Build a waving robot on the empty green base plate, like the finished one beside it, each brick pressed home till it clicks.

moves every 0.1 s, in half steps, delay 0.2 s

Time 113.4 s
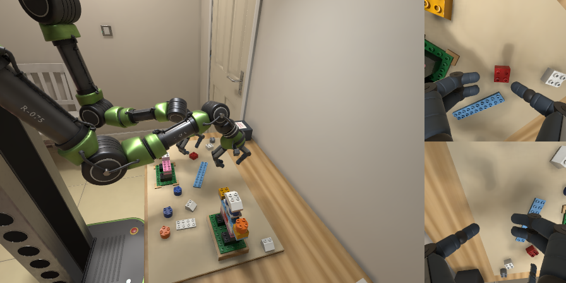C533 R524624392500600500401500484048t500467629i512532631m488532631e433584346 L484638433499600499570501572048t500533630i512468631m488468630e386593431

hold
hold
L500522497t500496500i500504500m500504500
L501544499t500495500i500505500m500505500
L501550499t500495500i500505500
L500542500t500495500i500505500m500505500
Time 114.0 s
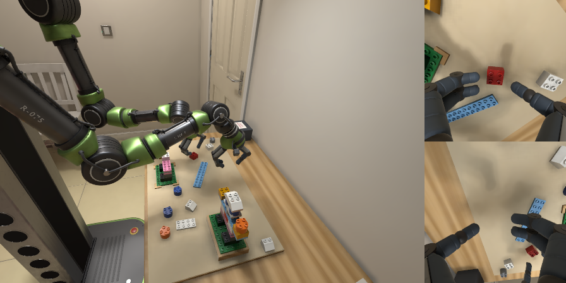C533 R524624392500600500401500484048t500467629i512532631m488532631e433584346 L485641434500600500568500574045t500531630i512470631m488470630e388592431

L499524499t500495500i500505500m500505500
L497512500t500495500i500505500m500505500
Lt500495500i500505500m500505500
Lt500495500i500505500m500505500
Lt500496498i500503499m500502499
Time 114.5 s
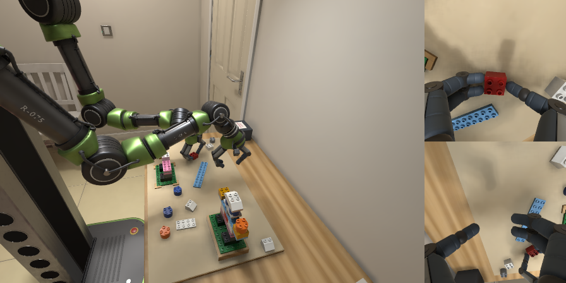C533 R524624392500600500401500484048t500467629i512532631m488532631e433584346 L486648434500600500568500574030t500524630i512477631m488477630e388592431

Lt500487492i500509495m500508496
L499498499t500480486i500515492m500514493
L499490499t500479485i500516491m500516492
L499472499t500480487i500517492m500517492
L496452496500502500500t500481489
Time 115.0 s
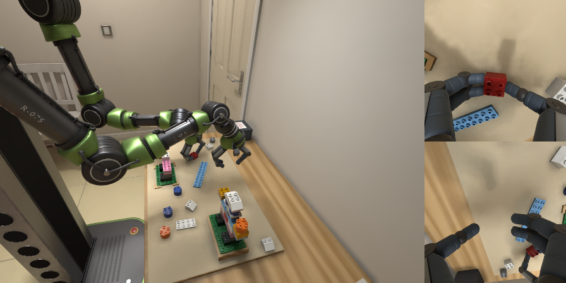C533 R524624392500600500401500484048t500467629i512532631m488532631e433584346 L485648434500600500568500574025t500520627i512478630m488478630e388592431

L484434477500508500500i500518491
L469420455500518500500
L452420432500528503500
L441424418500534503500
L434432411500540503500
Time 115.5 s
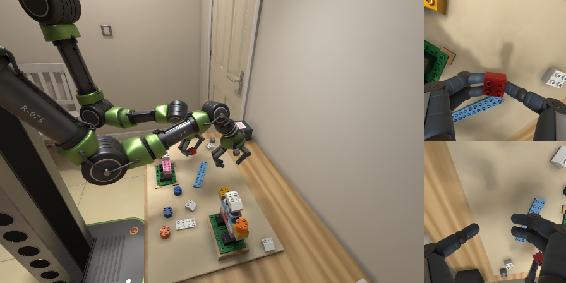C533 R524624392500600500401500484048t500467629i512532631m488532631e433584346 L482636429500600500573500569025t500520627i512478630m488478630e385593431

L430440406497542503500
L426450405497546503500
L423460405496548504500
L426478411497546506500
L431498422496542507500
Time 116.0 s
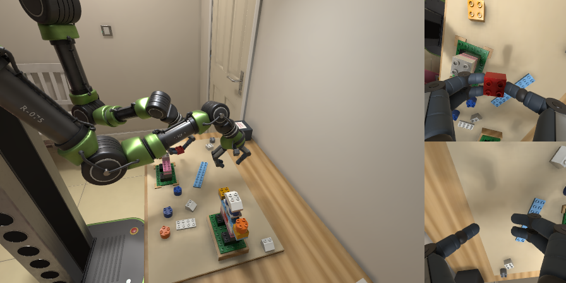C533 R524624392500600500401500484048t500467629i512532631m488532631e433584346 L470625413499600500587501548025t500520627i512478630m488478630e378593432

L449522449497530506500
L467538477t500482490m500518491
L485536495
hold
hold
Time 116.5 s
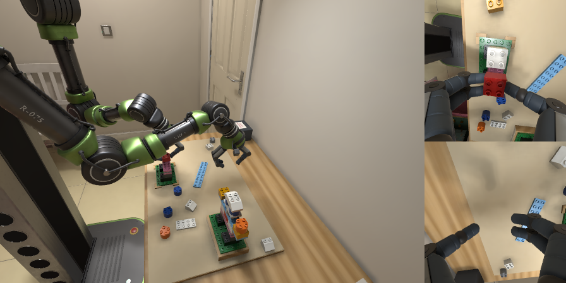C533 R524624392500600500401500484048t500467629i512532631m488532631e433584346 L460628402495600499596505527025t500520627i512478630m488478630e371593435

L497502500
hold
hold
L498502504499498501500
L498504507500498503500
L498508507
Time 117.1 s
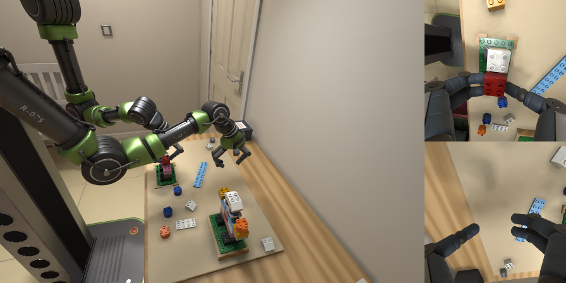C533 R524624392500600500401500484048t500467629i512532631m488532631e433584346 L459629402495600499596505527025t500520627i512478630m488478630e370593435

L498508504
L499510501
L499510501
L499516501
L497520500499500501500
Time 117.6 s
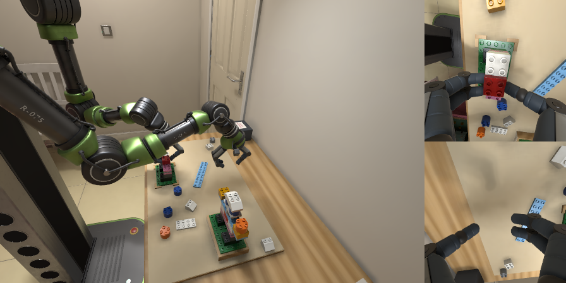C533 R524624392500600500401500484048t500467629i512532631m488532631e433584346 L459631403494600499596506528025t500520627i512478630m488478630e370593435

L497522500498500504500t500482491i500518490m500518491
L497524500
L497520500498500504500
L497518500
L497510500t500481488i500517493m500517493
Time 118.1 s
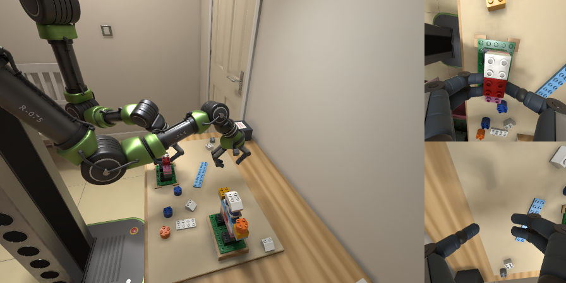C533 R524624392500600500401500484048t500467629i512532631m488532631e433584346 L459633403493600498596507528025t500520627i512478629m488478629e370593435

L497502500501500501500
L497500500
L497500500501500499500
hold
hold
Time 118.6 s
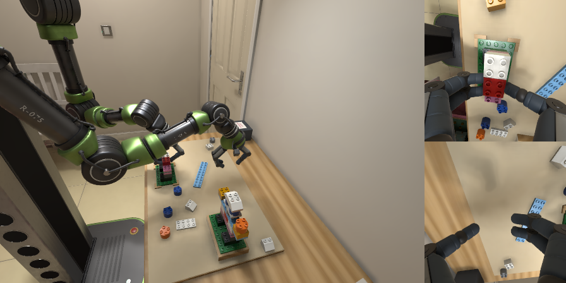C533 R524624392500600500401500484048t500467629i512532631m488532631e433584346 L460632403492600498596508528025t500520626i512478630m488478629e370593435

L497502500
hold
Lt500486492i500514495m500513495
L497500500t500495498i500505499m500505499
L500498500t500501500i500499500m500500501
L500496500t500502500i500498500m500498500
R498500504 L500492500t500502500i500497500m500497500
R492506524500496500500 L500472500t500503500i500497500m500496500
R487512551499492501500 L497454506t500510501i500492500m500492500
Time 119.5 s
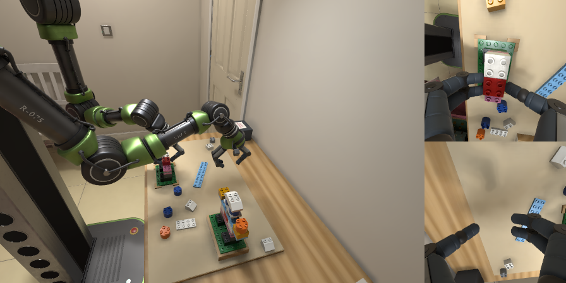C533 R524624392500600500401500484048t500467629i512532631m488532631e433584346 L460632403493600498596508528030t500523627i512475630m488475630e370593435

R477522583499486501500 L493448537500496500500t500509502i500493500m500494500
R471528608499482501500 L488456575501492499500t500507502i500495500
R464532625499480501500 L483476607501486499500
R461534633499478501500 L480494624503482497500
R460532635499478501500 L479510628503480497500t500501500
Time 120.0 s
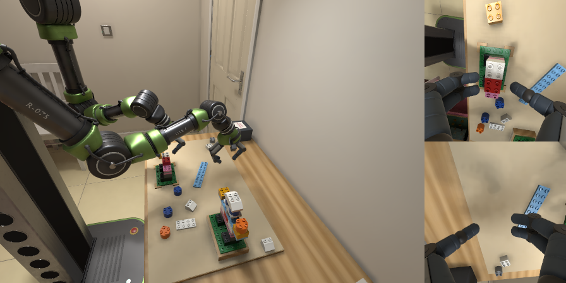C533 R520628407499600499403499475048t500467629i512532631m488532631e435582352 L459624411493600498595507531047t500532629i512468630m488468630e368593435

R457534635500476500500 L479520628503480497500
R456532633500476500500 L479528628504478496500
R454532632501476499500 L479530628503476494500
R453530630503476500500 L477532630504474493500
R453528628504476499500 L477532624504474493500
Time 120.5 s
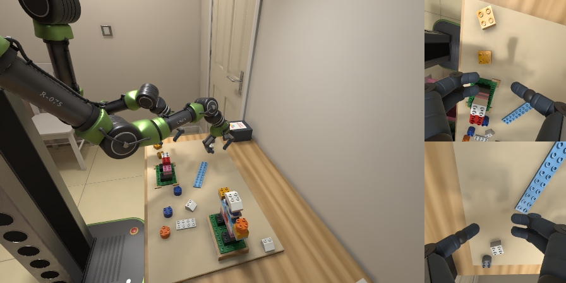C533 R513634431499600497408498462048t500467629i512532631m488532631e437577362 L456627434495600498590505543048t500533629i512468630m488468630e360592435

R458522609506480497500 L479528606504478493500
R464516584506484497500 L482522583503482494500
R476510550504490499500 L487514551
hold
hold
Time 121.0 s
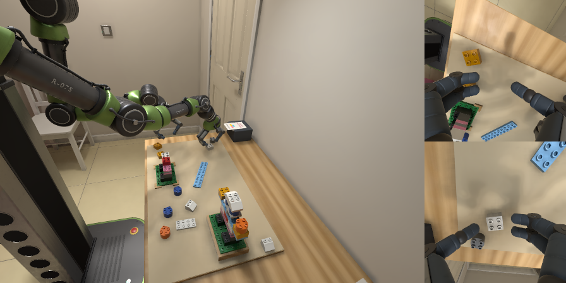C533 R506639453500600499414499450048t500467629i512532631m488532631e438568376 L452633456499600499583501556048t500533629i512468630m488468630e354591429

R499498501
hold
hold
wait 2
R499498496
L499498496
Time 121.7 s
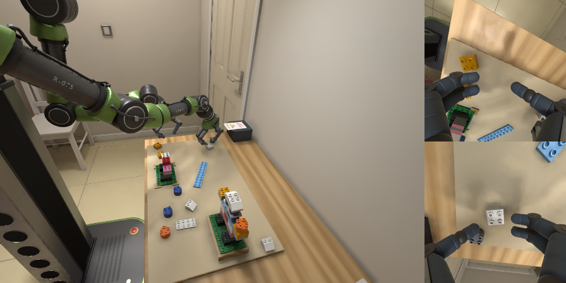C533 R505640455500600500414500448048t500467629i512532631m488532631e439566378 L452634458500600500582500557048t500533629i512468630m488468630e354591428

R500498494
hold
L500498497
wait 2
R497520497t500505500i500495500m500495500
R497542497
R497548497t500505500m500495500
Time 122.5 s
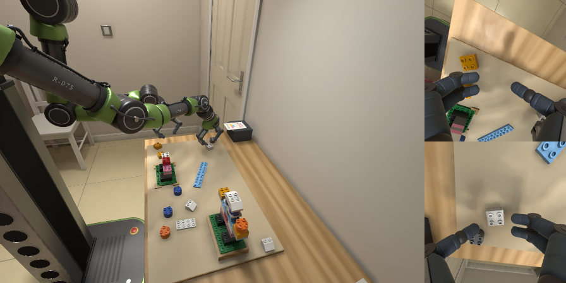C533 R505640454500600500414500448048t500467629i512532631m488532631e439566378 L452634457500600500582500557048t500533629i512468630m488468630e354591428

R497540497t500505500i500495500m500495500
Rt500505500i500495500m500495500
R499510499t500505500i500495500m500495500
Rt500505500i500495500m500495500
Rt500502500i500495500m500495500
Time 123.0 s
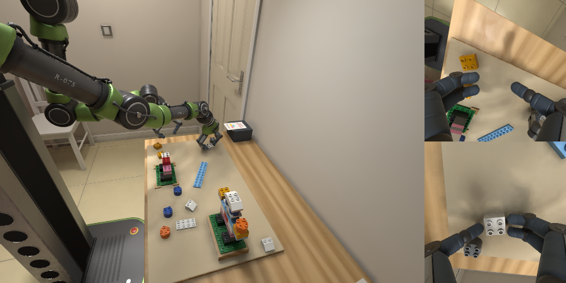C533 R505647454500600500414500448034t500474629i512525631m488525631e440563380 L452634457500600500582500557048t500533629i512468630m488468630e354591428

Rt500504498i500497498m500497499
Rt500512493i500491495m500491496
R500496497t500520487i500485492m500485492
R500490497t500521486i500484492m500484492
R499472496i500483492m500483491
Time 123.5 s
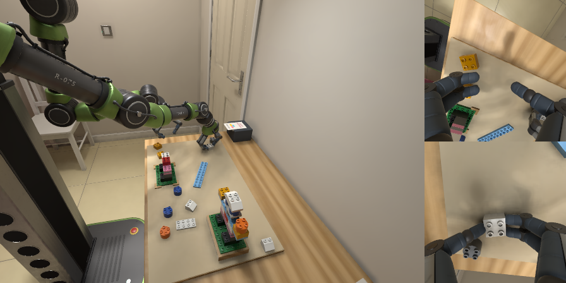C533 R505648454500600500414500448026t500479628i512522630m488522630e440563380 L452634457500600500582500557048t500533629i512468630m488468630e354591428

R496454493t500519489
R479436470500502500500
R460428441497506500500
R440430411497510500500
R428436392499512501500
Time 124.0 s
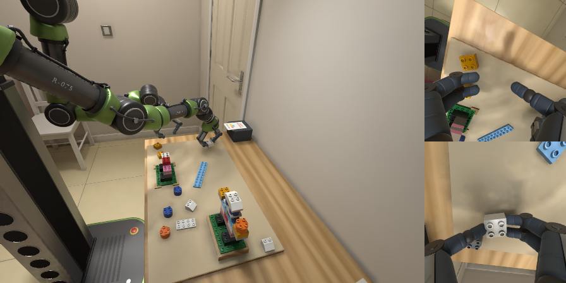C533 R504641453500600500414500449025t500480627i512522630m488522630e438567377 L452634457500600500582500557048t500533629i512468630m488468630e354591428

R421444382499512501500
R418452376499514501500
R417456375499514501500
R415462373501514501500
R414466375501514501500
